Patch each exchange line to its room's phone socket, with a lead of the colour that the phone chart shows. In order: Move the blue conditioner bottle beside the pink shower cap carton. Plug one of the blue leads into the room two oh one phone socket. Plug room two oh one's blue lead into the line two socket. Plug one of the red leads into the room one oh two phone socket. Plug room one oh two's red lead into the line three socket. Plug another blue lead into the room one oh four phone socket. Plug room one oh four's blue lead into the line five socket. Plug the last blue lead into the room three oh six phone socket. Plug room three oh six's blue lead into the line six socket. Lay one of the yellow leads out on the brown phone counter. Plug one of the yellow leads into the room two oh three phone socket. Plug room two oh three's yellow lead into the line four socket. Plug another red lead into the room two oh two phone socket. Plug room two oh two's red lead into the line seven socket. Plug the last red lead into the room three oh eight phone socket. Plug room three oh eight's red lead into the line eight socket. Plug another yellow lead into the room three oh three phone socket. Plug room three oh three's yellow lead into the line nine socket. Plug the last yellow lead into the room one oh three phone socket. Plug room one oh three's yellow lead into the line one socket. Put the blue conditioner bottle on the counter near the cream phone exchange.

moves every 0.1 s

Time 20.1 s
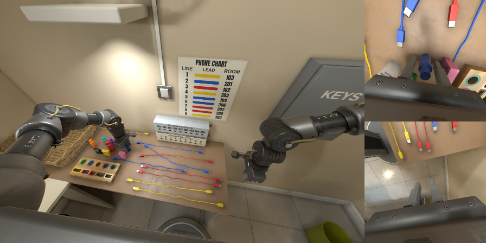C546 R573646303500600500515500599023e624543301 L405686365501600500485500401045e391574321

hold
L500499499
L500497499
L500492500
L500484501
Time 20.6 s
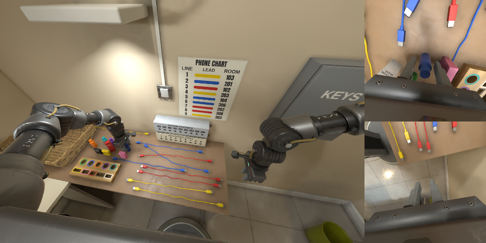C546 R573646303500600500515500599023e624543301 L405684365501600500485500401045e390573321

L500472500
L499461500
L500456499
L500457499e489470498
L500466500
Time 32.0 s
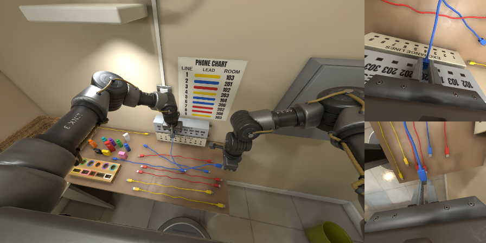C546 R553649315500600500516500599011e607553312 L488658375504597523401500517014e440554336

hold
L500500497499500500511
hold
hold
hold
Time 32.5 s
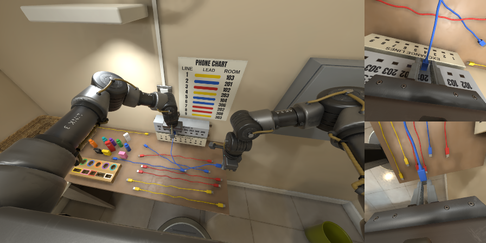C546 R553649315500600500516500599011e607553312 L488658375504597522401500517025e440555336

L500498500
L499492497
L498484493500499500500
L497472483498497499500
L497464474495494497500
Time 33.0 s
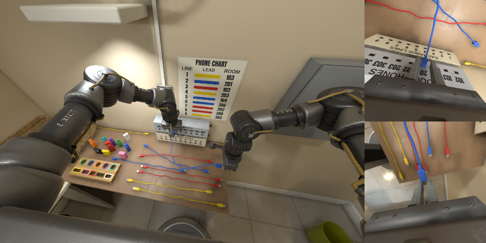C546 R553649315500600500516500599011e607553312 L487650370505598521401502515025e437550336

L500464468492490495500
L505471466490486493500e484483498
L513483470489485492500e491493499
L519492474489485492500
L522498477488485493500
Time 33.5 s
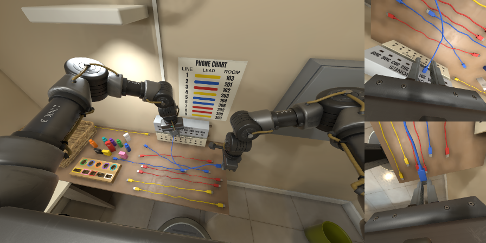C546 R553649315500600500516500599011e607553312 L491640357512599508401513493025e430544336

L523498478488484493500
L524497479489484492500
L524497479489485492500
L524497478489485492500
L524497479489485492500
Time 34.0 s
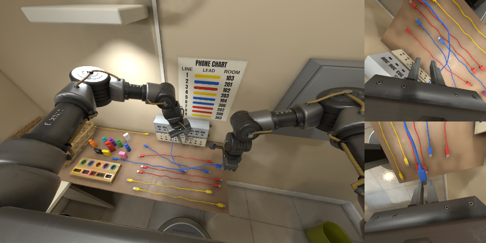C546 R553649315500600500516500599011e607553312 L504639345526596493411522461025e430550336

L524497479489485492500
L523497480489485493500
L523497480489485493500
L524497479489485492500e496516499
L524496480489485492500e497517499
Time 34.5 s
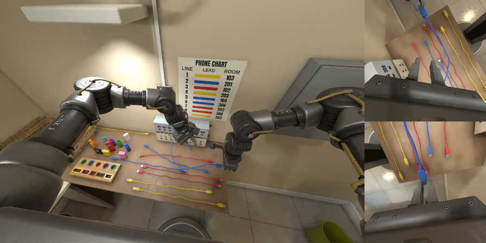C546 R553649315500600500516500599011e607553312 L516637335542589484428522435025e429557336

L524496480489485492500e495517498
L524495481489485492500
L523497480489485492500
L524496480489484492500
L523496480489485492500
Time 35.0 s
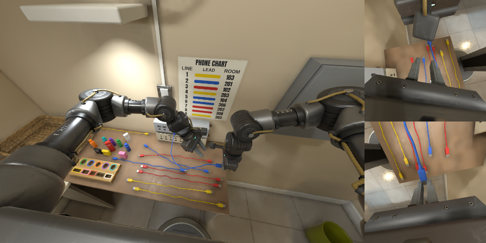C546 R553649315500600500516500599011e607553312 L528635325558580482451516415025e427567335

L524496481489485492500
L524497482489485492500
L523503484490485493500
L523509486490485493500
L522519490491487493500
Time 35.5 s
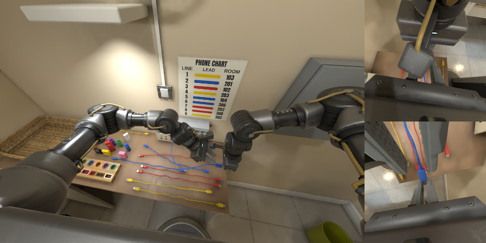C546 R553649315500600500516500599011e607553312 L540636318572568485476504403025e428581332

L519527495493490494500
L515528498496494497500
L511523498e509516494
L508516498
L505510499
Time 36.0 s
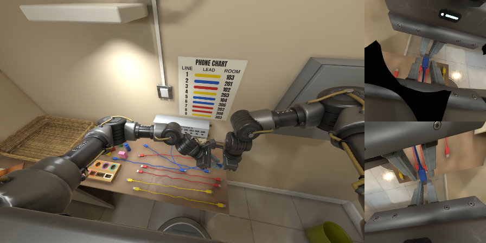C546 R553648315500600500516500599011e607552312 L546647316575565487483500401025e432593327

L502505500
hold
hold
L500500500500500500475
hold
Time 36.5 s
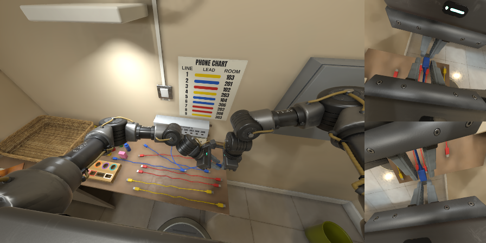C546 R553648315500600500516500599011e607552312 L547648316575565487483500401025e433594327

hold
hold
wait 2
R500500499500500500516
hold
hold
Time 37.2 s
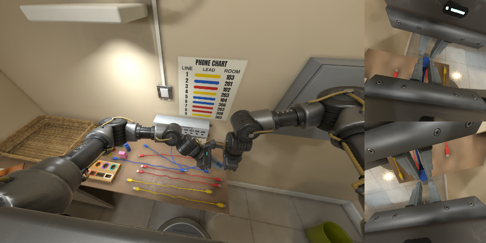C546 R553648315500600501517499599025e607552312 L547648316575565487483500401014e433594327

R500500500
hold
hold
R503497500 L496499500
R508493499 L488499502500499500500
R514489497 L478500509500496500500
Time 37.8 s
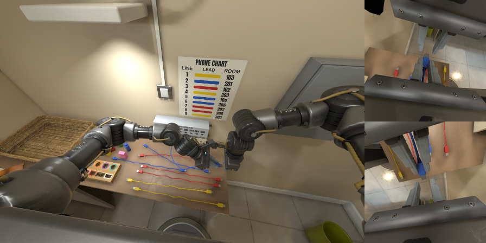C546 R555647315500600500517500599027e608552311 L544648317575565488484500401014e431594327

R521485495 L467501518500490500500
R526483495 L459500525500485499500
R528484495 L457500528500482499500e454501489
R526487496 L457500530500480500500e456499488
R522490496 L458500531500480500500e460498487
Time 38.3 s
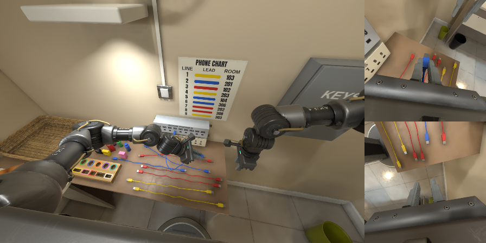C546 R567640313500600501517499599027e620546304 L524648330576565509512500401014e411594323

R515494498 L458500531500480500500
R507497499 L456500532500480500500
L457500531500480500500
L455501531500480500500
L456500530500480500500e471497485
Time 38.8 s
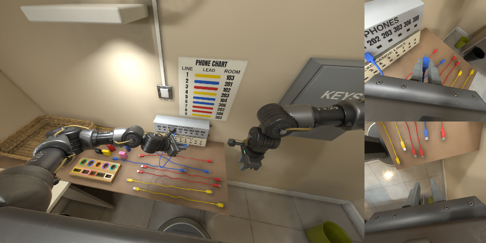C546 R570639312500600500517499599027e624545301 L502649345568565534545500411014e393594315

R500500499 L455500531501480500500e473495486
L456500530501480500500e476495486
L456500530500480500500e479496486
L455500530500480500500e481496487
L456501530500480500500e484496489
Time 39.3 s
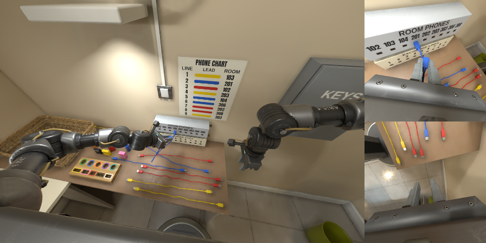C546 R570639312500600500517499599027e624545301 L480648360553564555572500431014e381592308

L461507526500480500500e490502490
L470516521500480500500e498510492
L481528515500480500500e508521494
L492538510501480500500e518530495
L499544505501481500500e525535495
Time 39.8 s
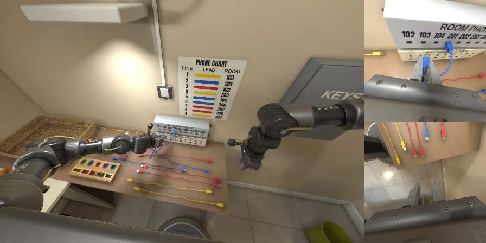C546 R570639312500600501517499599027e624545301 L469661369531564570591500460014e382598304

L501546503500483500500e528535495
L502544503500485500500e528531496
L502540503500487500500e527526498
L502534503500490501500
L501527503500493501500
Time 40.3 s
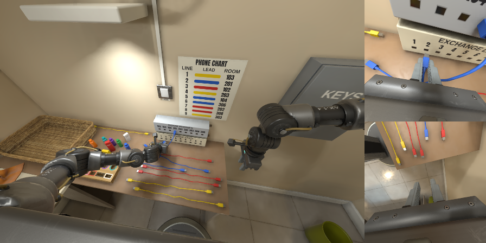C546 R570638312500600501516499599027e624545301 L469680371514564575598500481014e395612302

L501517502
L500508500
hold
hold
hold
L501500505501499499500
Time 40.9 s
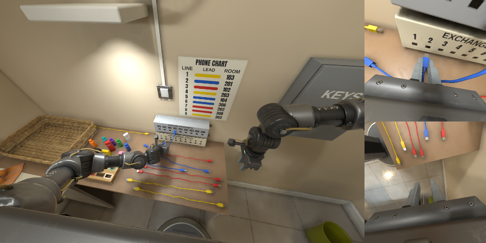C546 R570638312500600501517499599027e624545301 L469683371513564575599500483014e398615302

L502500511502499499500
L503500514502499499500
L502500514
L503500513501500500500
L502499513
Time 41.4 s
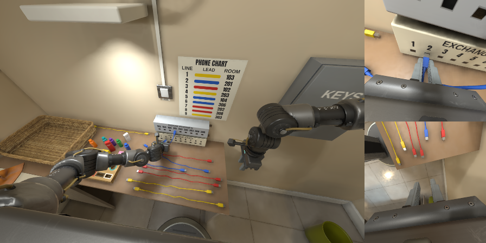C546 R570638312500600501517499599027e624545301 L470684377513562577599499484014e401615303

L502499513
L502499514
L502500515
L502499514e507497506
L502500515e506497506
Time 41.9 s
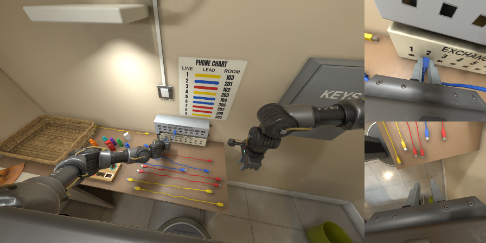C546 R570638313500600501517499599027e624545303 L471684381513563577599500484014e403615306

L501500514
L501500510
L500500506
L500500502
L500500499
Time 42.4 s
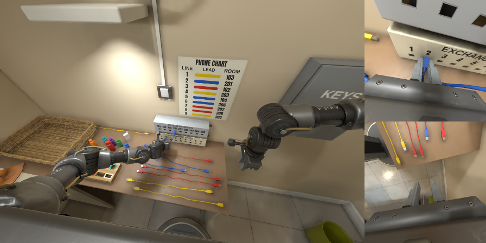C546 R570638312500600501516499599027e624545302 L471683380513563577599500484014e402615305

L500500498
hold
R500500500
L499499498
hold
